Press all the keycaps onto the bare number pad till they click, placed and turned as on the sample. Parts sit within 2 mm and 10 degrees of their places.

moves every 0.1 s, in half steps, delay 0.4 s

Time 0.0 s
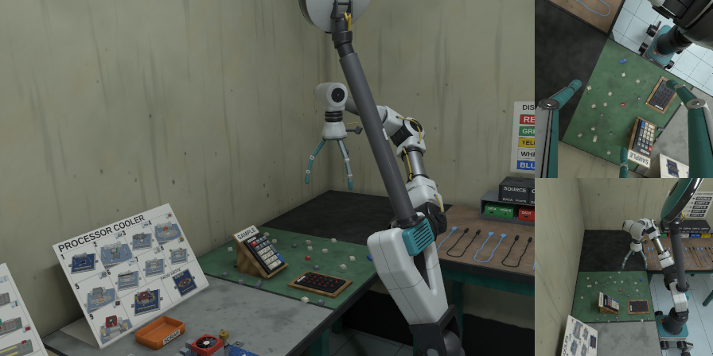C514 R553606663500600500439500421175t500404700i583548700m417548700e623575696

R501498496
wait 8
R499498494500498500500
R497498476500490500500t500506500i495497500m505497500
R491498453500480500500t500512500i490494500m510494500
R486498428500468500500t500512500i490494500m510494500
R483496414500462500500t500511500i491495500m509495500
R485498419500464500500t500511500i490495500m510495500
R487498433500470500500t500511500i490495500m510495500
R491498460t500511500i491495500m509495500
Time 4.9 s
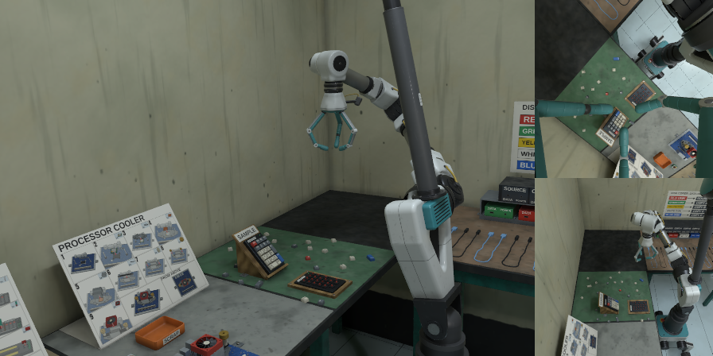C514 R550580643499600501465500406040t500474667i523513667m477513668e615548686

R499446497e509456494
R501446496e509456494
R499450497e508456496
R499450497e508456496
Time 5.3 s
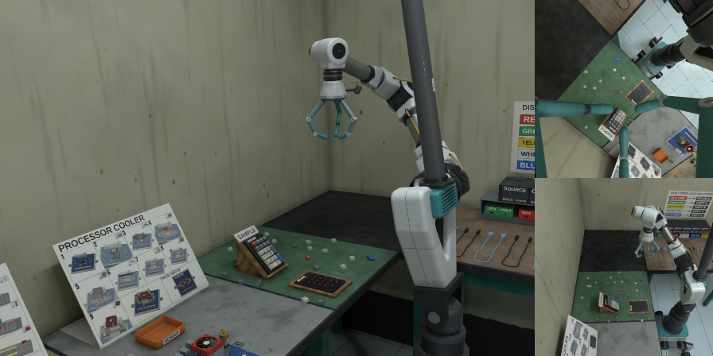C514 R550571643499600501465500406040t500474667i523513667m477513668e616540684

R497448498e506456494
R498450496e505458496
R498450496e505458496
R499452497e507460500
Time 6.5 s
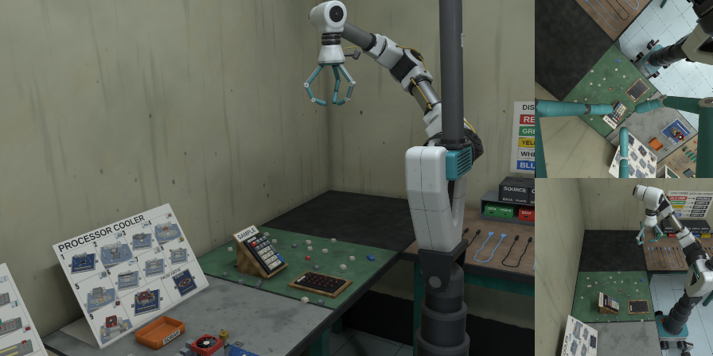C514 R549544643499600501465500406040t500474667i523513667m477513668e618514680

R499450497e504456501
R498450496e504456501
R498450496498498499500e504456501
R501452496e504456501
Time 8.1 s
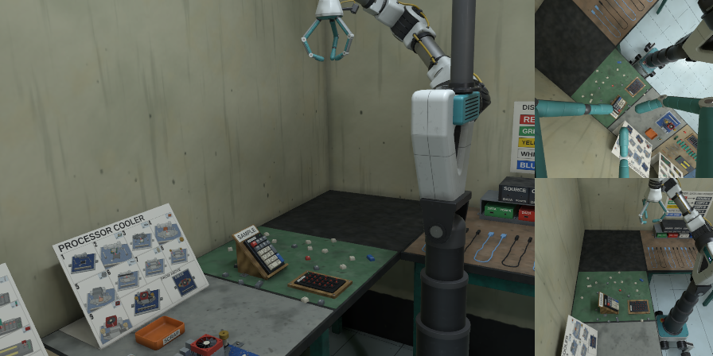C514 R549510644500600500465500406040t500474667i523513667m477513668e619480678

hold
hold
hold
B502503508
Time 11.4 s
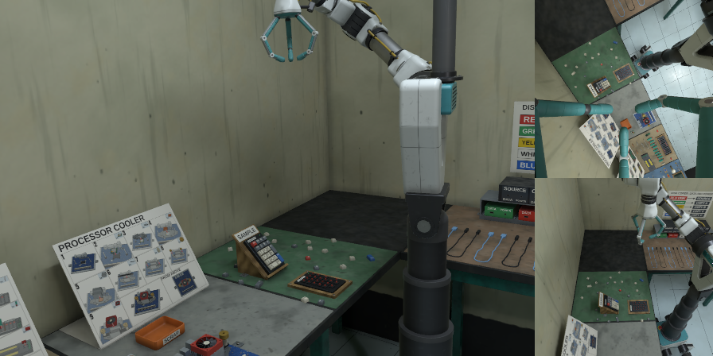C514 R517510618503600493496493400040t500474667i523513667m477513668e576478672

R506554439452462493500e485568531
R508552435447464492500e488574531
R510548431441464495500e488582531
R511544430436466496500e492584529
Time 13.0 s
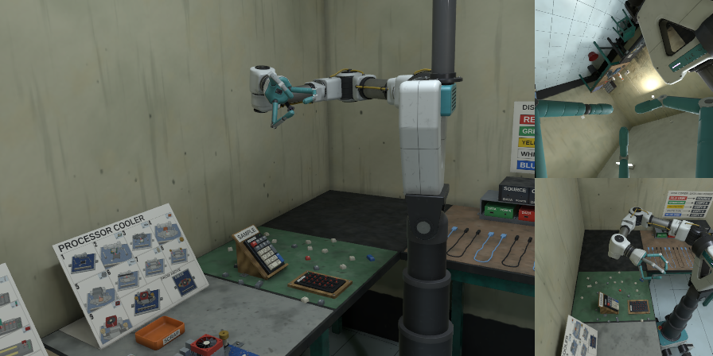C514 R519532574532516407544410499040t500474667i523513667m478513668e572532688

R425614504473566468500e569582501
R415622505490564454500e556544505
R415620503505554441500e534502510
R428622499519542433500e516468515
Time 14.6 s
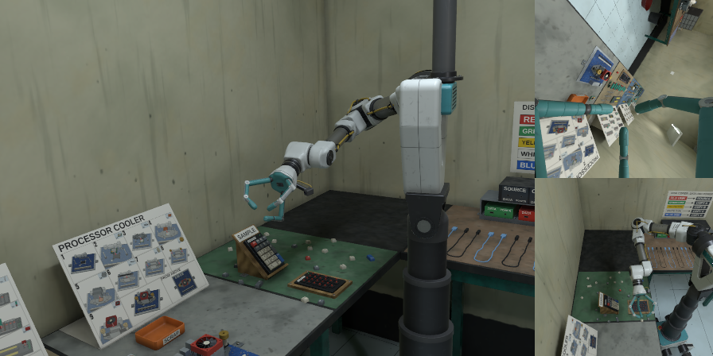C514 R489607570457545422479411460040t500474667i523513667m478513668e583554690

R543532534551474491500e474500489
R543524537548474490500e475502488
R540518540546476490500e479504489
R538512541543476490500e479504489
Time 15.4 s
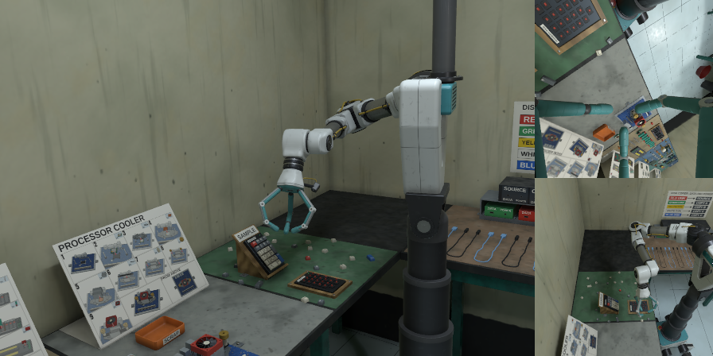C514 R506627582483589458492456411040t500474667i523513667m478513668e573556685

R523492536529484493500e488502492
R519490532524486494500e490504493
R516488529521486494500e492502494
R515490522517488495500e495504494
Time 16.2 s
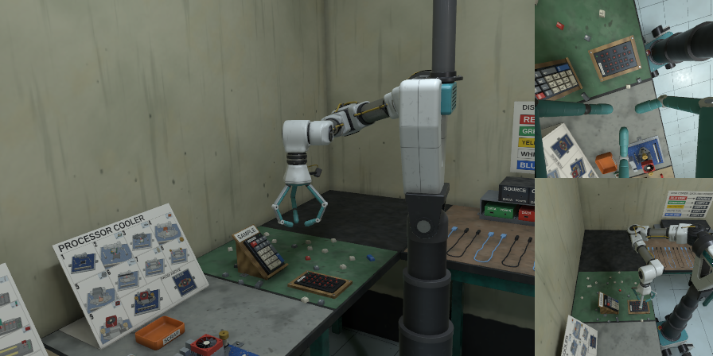C514 R516627599498600493513493401040t500474667i523513667m478513668e567558681

hold
R501498499
hold
hold
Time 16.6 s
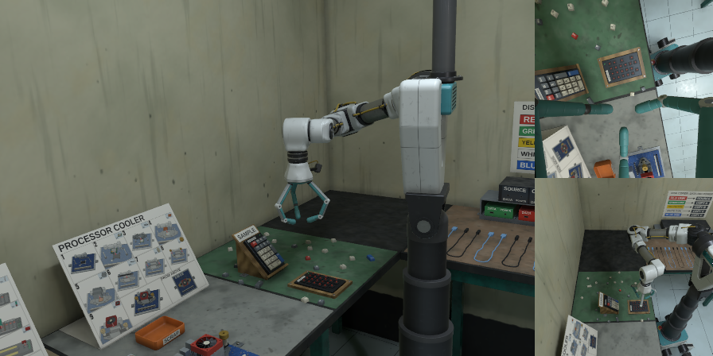C514 R518626602500600499517499401040t500474667i523513667m478513668e566558681

hold
R500518497
R500540497
R502568496
R502584496
R503594497501500501500
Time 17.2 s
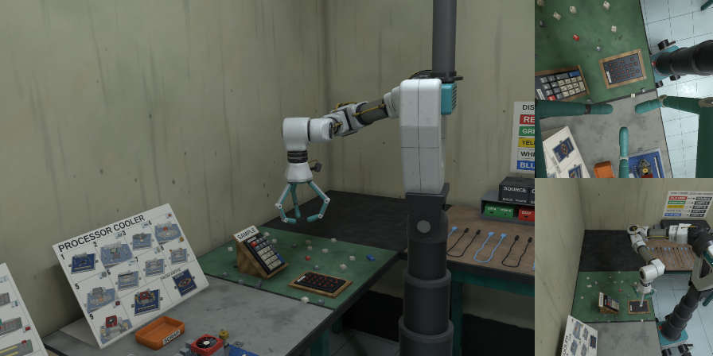C514 R518626603500600500517500401040t500474667i523513667m478513668e566558680

R503596497
R503590497
R500578497
R500560497
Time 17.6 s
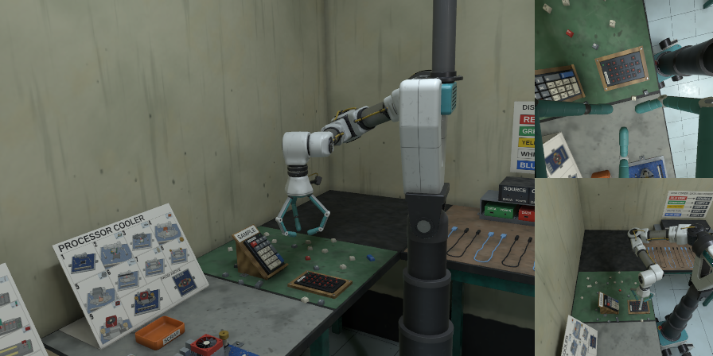C514 R518638602501600500517499401040t500474667i523513667m478513668e567563679

R500544497
R502524496
hold
hold
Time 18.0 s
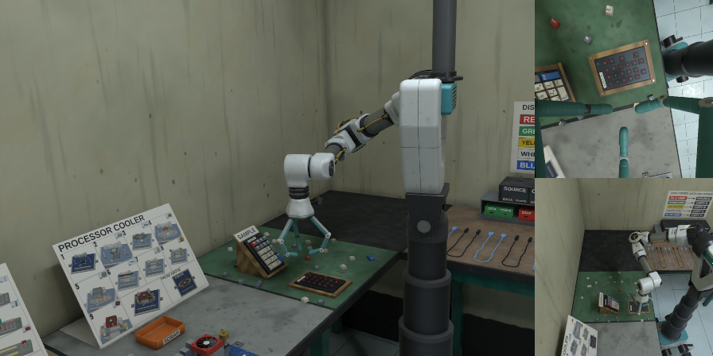C514 R518654603500600500517500401040t500474667i523513667m478513668e570571677

hold
R500500508501514499500
R498502518501530499500
R496504534500548500500
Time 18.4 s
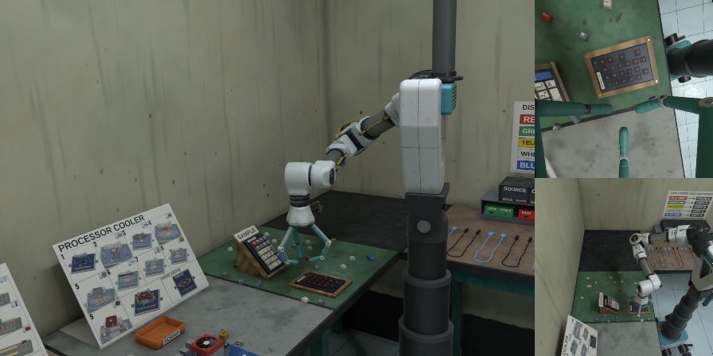C514 R518658602500600500517500401040t500474667i523513667m478513668e570574676

R496504542500562500500
R494504549501572501500
R495506551501576501500
R494506552500578500500
R494506552500578500500e536500515
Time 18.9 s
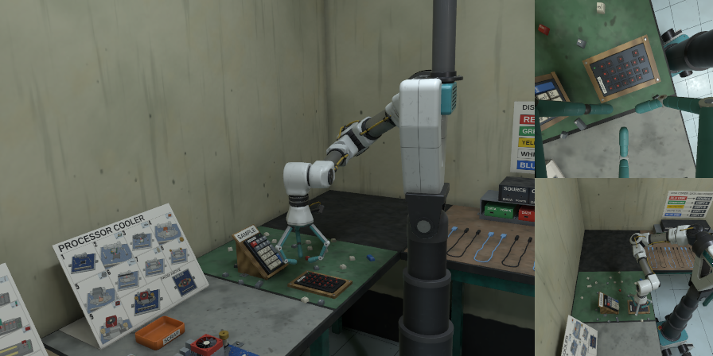C514 R518659605500600500502500400040t500474667i523513667m478513668e573575677

R494506552500576500500
R495506548500574500500
R497506544500568500500
R497504538501558501500
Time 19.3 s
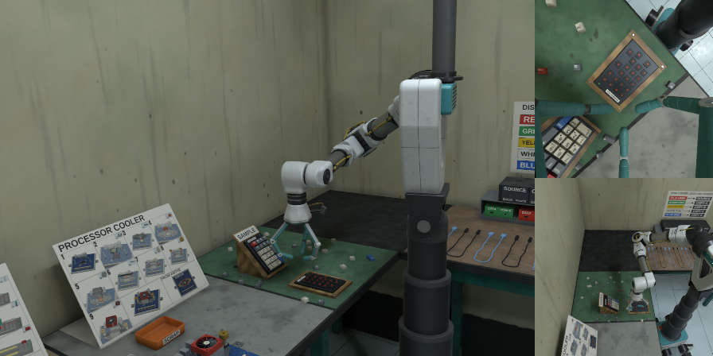C514 R516660616500600500452500412040t500474667i523513667m478513668e581576680

R498502530503546500500
R496500523503534500500
R498500513500522500500
R500500503500510500500
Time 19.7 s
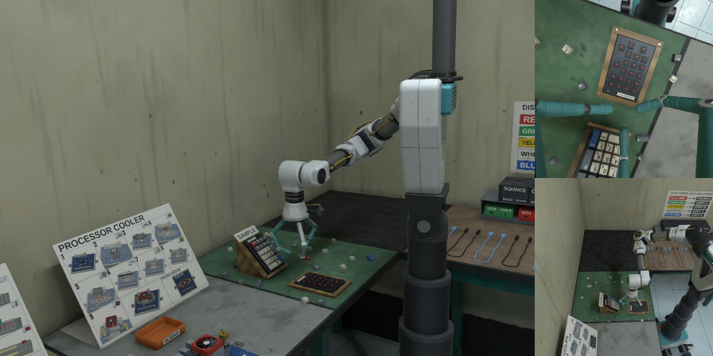C514 R516661624500600500422500438040t500474667i523513667m478513668e585577681

R501498499
hold
hold
R487490507504500504500
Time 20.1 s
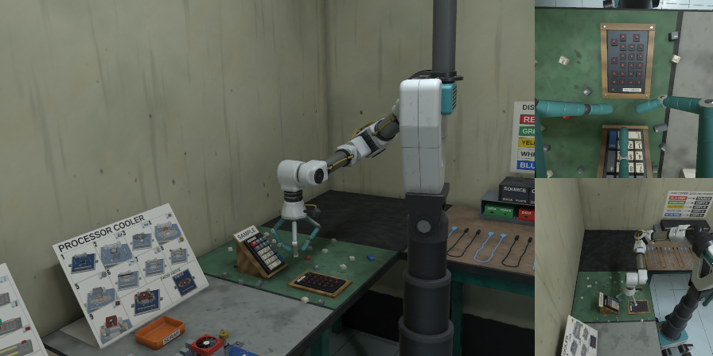C514 R515662629500600500409501458040t500474667i523513667m478513668e588578682

R471482519508498512500
R452472534513498520500
R440466545518498525500
R429460553522500529500
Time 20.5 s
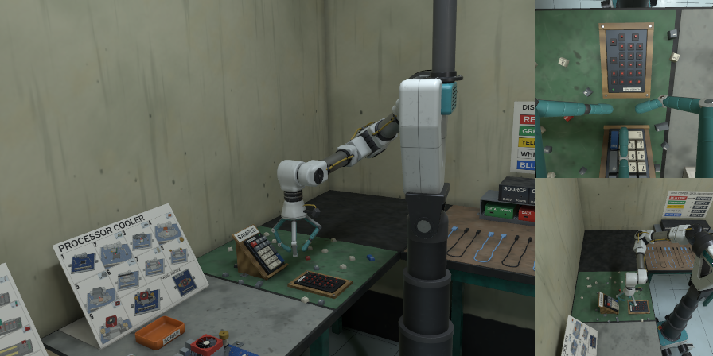C514 R515662629500600500409500459040t500474667i523513667m478513668e588578682

R422458557524500532500e498486507
R422458557523500533500e498486507
R427460554521498532500
R436464549520498528500
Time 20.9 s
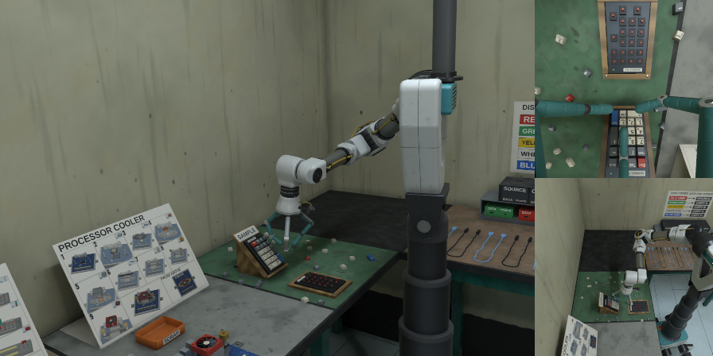C514 R505657636489599508409493458040t500474667i523513667m478513668e588576682

R445468540516498523500
R456476530515500519500
R467482523511500515500
R483488511
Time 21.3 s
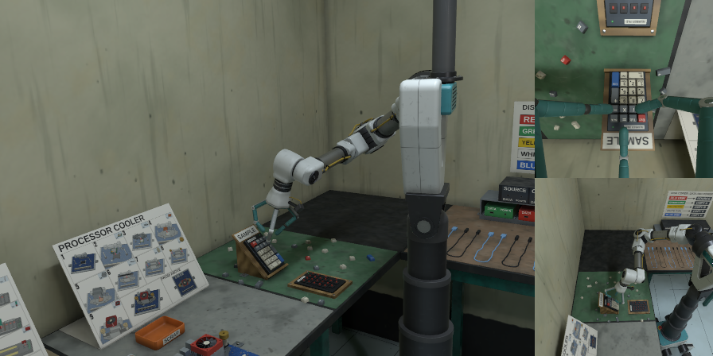C514 R490650648470593521412482456040t500474667i523513667m478513668e587574683

R493492504
hold
hold
hold
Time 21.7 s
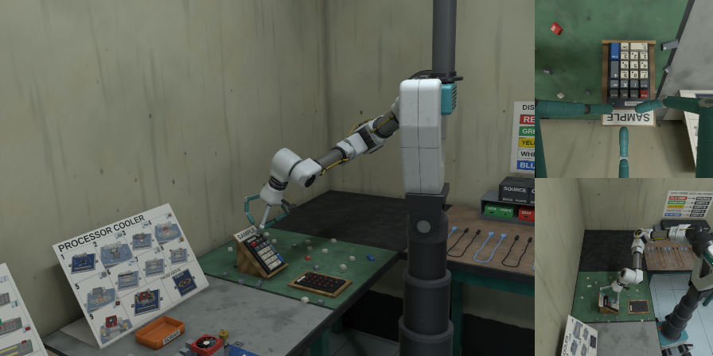C514 R482646654461587528414476454040t500474667i523513667m478513668e586574683

R511500509493512501500
R523502522483526499500
R538504538473542498500
R548506548466554496500
R556510554462564494500e549482520
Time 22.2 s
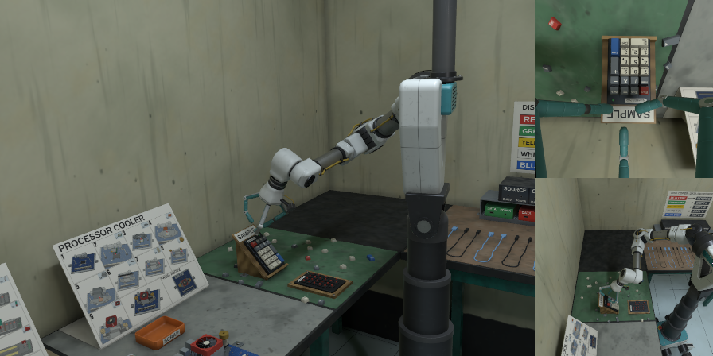C514 R481645654460587529414476454040t500474667i523513667m478513668e586574683

R559514560462570492500
R563526567464572490500
R564540572466570487500
R565558576471564486500
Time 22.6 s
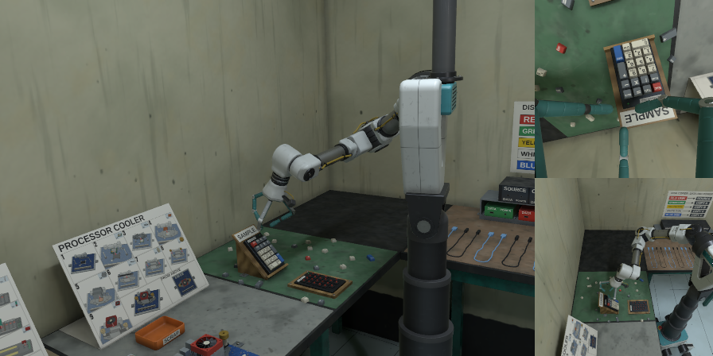C514 R489647661468592523406471483040t500474667i523513667m478513668e592574685

R564570577475556485500
R561578574481550485500
R558580571484548485500
R551572564488542487500
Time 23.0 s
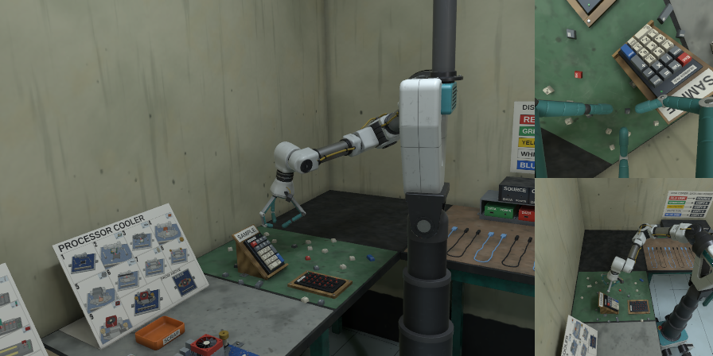C514 R500653673482597513407479530040t500474667i523513667m478513668e600571688

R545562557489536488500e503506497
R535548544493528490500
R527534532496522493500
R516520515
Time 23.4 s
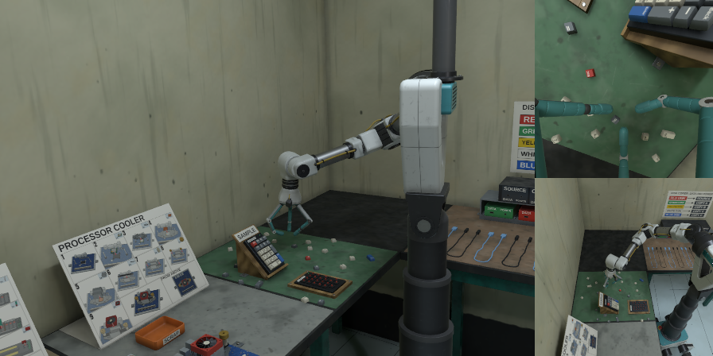C514 R512668686494600504420493560040t500474667i523513667m478513668e605573688

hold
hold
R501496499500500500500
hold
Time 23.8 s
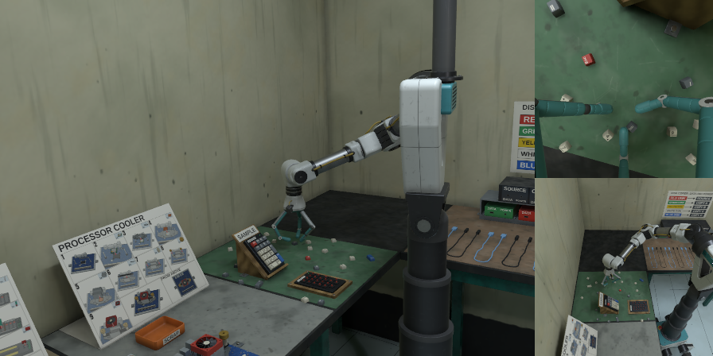C514 R519677694500600500432500573040t500474667i523513667m478513668e606574687

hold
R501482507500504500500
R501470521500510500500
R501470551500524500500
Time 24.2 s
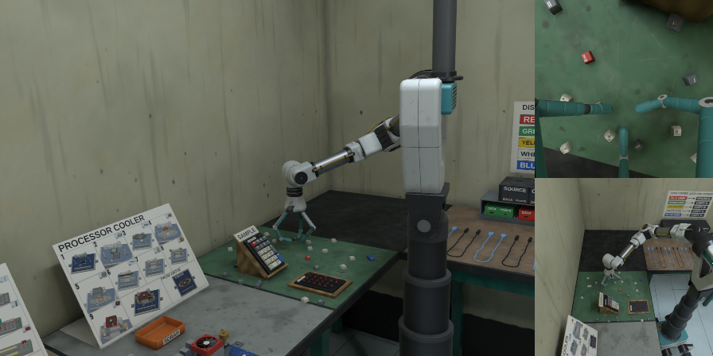C514 R519677694500600500432501574040t500474667i523513667m478513668e606574687

R502482572500534500500
R501494581500538500500
R502504572500534500500
R501514551503524500500
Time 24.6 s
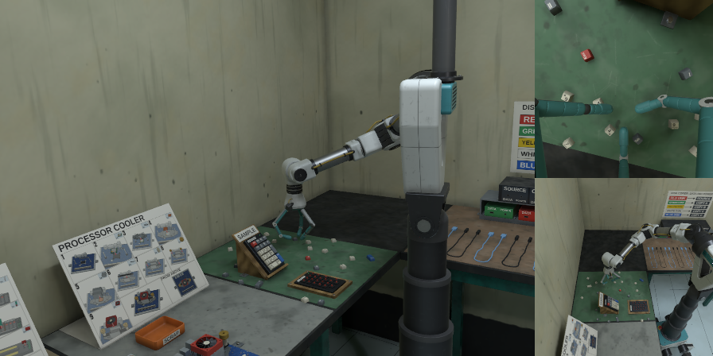C514 R519674697500600499435501576040t500474667i523513667m478513668e606573688

R502522528503514500500
R501518510
hold
hold
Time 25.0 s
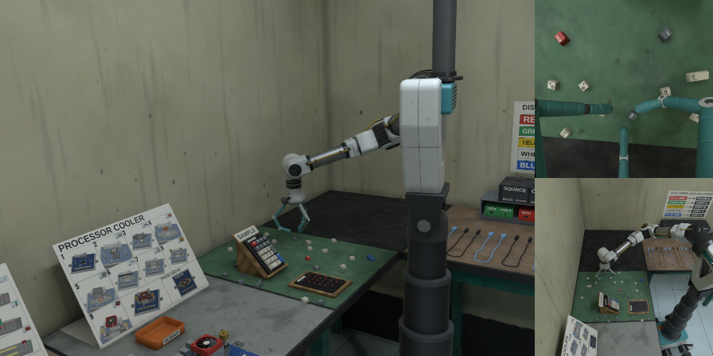C514 R519674711500600499453501588040t500474667i523513667m478513668e604572688

hold
hold
hold
hold
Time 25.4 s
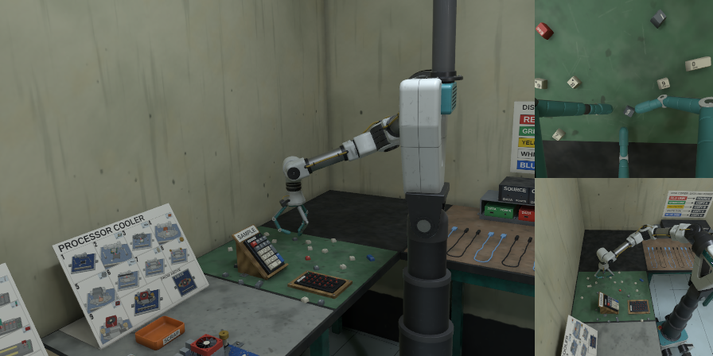C514 R519677713500600500457500590040t500474667i523513667m478513668e602574687

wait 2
R502498496500498500500
R500502497500494500500
R500506497500494500500
R500508497
R501508499500498500500
R503508497
R501508499
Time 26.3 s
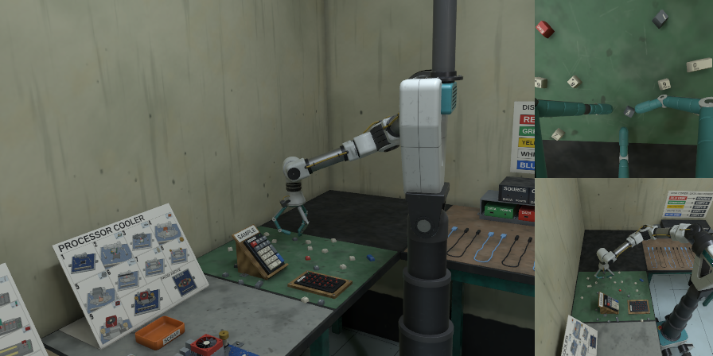C514 R519678713500600500455500589040t500474667i523513667m478513668e602574687

R500508497
R500508497
R502506496
R502506496
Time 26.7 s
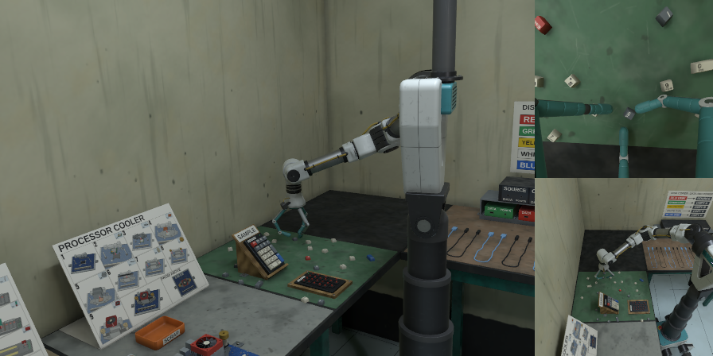C514 R519680713500600499454501589040t500474667i523513667m478513668e602575686

R502506496
R500506497
R501506499
R501504499
